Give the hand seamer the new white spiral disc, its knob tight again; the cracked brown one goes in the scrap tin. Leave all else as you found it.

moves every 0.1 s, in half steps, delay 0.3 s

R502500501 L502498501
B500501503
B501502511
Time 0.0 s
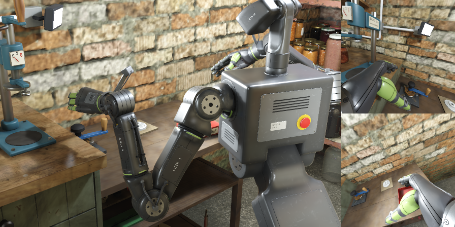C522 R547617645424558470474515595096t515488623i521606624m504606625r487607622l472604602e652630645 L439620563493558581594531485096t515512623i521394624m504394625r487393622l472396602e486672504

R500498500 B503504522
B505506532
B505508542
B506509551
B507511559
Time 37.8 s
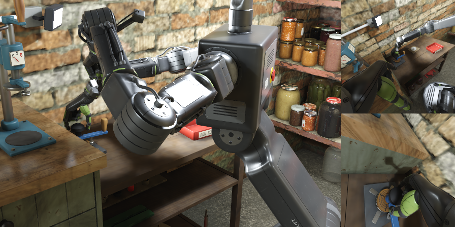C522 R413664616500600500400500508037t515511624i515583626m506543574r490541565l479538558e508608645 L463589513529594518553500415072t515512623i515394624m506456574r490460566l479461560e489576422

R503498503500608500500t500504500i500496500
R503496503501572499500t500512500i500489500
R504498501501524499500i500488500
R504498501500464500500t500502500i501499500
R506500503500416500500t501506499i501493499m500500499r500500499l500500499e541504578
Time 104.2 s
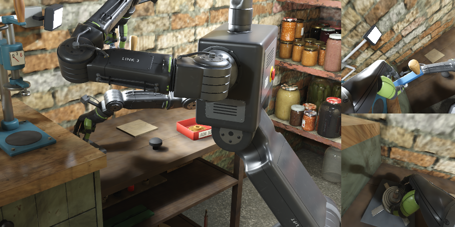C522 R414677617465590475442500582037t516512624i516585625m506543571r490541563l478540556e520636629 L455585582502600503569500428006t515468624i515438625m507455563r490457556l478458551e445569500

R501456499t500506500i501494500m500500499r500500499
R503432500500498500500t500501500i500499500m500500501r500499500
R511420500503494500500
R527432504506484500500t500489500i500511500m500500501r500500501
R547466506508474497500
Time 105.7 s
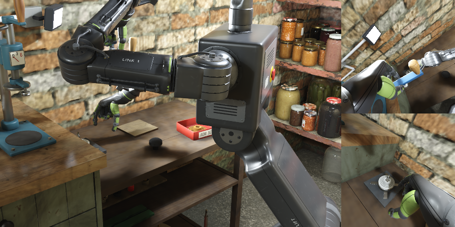C522 R440664620481596477410492543046t515505624i515588625m506543575r490540566l478539559e541629652 L454587583502600502569500428006t515468624i515438625m507455563r490457556l478458551e444570500

R561508503511464497500 L465576542503502500500
R561508503511464497500 L465576542503500500500
R562510504511466497500 L464576543504500499500
R562510504511466497500 L464576543
R561508503511464497500 L463576542e510536524
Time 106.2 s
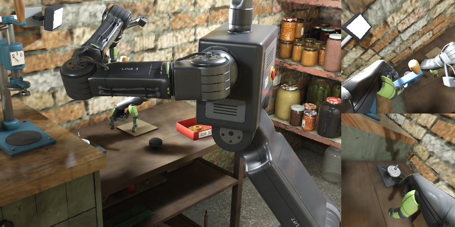C522 R457667622490598483401492510046t515505624i515588625m506543575r490540566l478539559e555621662 L444608594503600502568500427006t515468624i515438625m507455563r490457556l478458551e445583504

R561508503511464497500 L463576545503502500500e512530531
R559510504513466496500 L463576545
R559508504511468497500 L464576543501500499500
R552506503508472497500 L464576543
R541506501507478496500 L464576543504500499500
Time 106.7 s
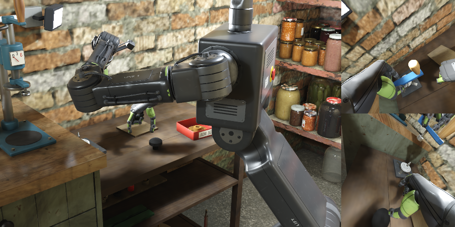C522 R473670624497600492403495476046t515505624i515588625m506543575r490540566l478539559e566610668 L434630606504600503568500426006t515468624i515438625m507455563r490457556l478458551e447593511

R523502500504486499500 L465576542
R510500498503494500500 L468574539503500500500e529518556
L477566530e525504549
L488550516e518502531
L496528504
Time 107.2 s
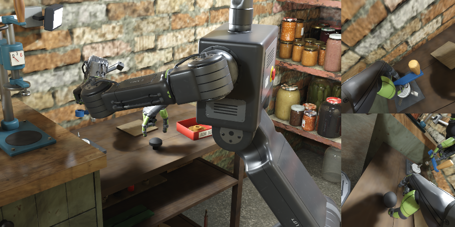C522 R485672626500600500411500454046t515505624i515588625m506543575r490540566l478539559e571603670 L424652618505600504567499426006t515468624i515438625m507455563r490457556l478458551e454602523

L500510500
hold
hold
hold
hold
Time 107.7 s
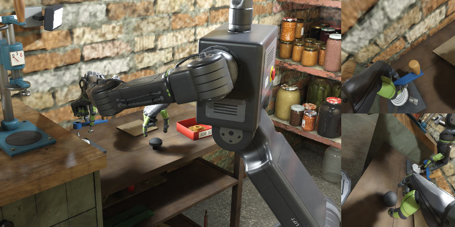C522 R486672626500600500411500453046t515505624i515588625m506543575r490540566l478539559e572603670 L421665622505600504567500426006t515468624i515438625m507455563r490457556l478458551e458604530

hold
L501494496
hold
hold
hold
L501504496503500497500
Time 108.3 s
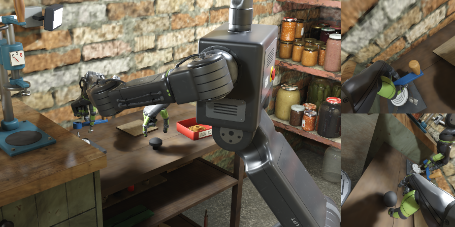C522 R486672626500600500411500454046t515505624i515588625m506543575r490540566l478539559e572603670 L421665622505600504567500426006t515468624i515438625m507455563r490457556l478458551e458604530

L503510497
L503514497503500500500
L504514499
L503516497
L501514499499500501500
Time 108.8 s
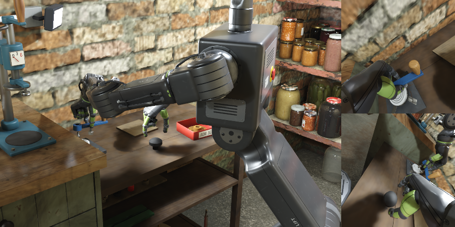C522 R486672626500600500411500454046t515505624i515588625m506543575r490540566l478539559e572603670 L421666622506600506567500426006t515468624i515438625m507455563r490457556l478458551e458605530

L503510500
L503506500
L504504499
L503504497
L501504499
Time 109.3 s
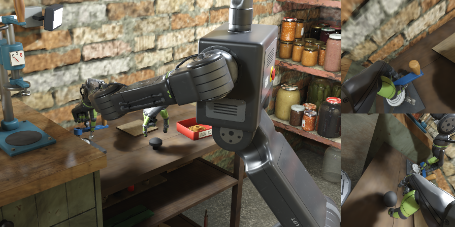C522 R486672626500600500411500454046t515505624i515588625m506543575r490540566l478539559e572603670 L421671622505600505567500426006t515468624i515438625m507455563r490457556l478458551e460607531

L501502499
L500500497
L497498494
L498498493
L498498493501500499500
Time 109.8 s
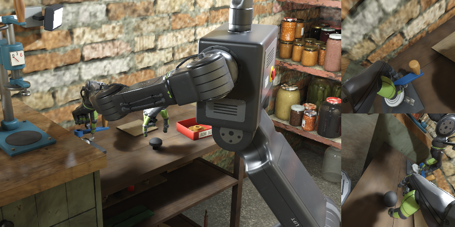C522 R486672626500600500411500454046t515505624i515588625m506543575r490540566l478539559e572603670 L421673622505600505567500426006t515468624i515438625m507455563r490457556l478458551e460608532

L499494496507500493500
L497490494512500487500
L497490494514500486500e493498487
L497492494512502487500e491492492
L499494496508500491500e494494497
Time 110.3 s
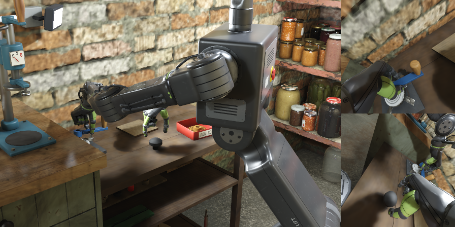C522 R486672626500600500411500454046t515505624i515588625m506543575r490540566l478539559e572603670 L421673622508599508567501426006t515468624i515438625m507455563r490457556l478458551e460608531

L503500497503500497500
L504502499499500501500
L504502499
hold
L501498499
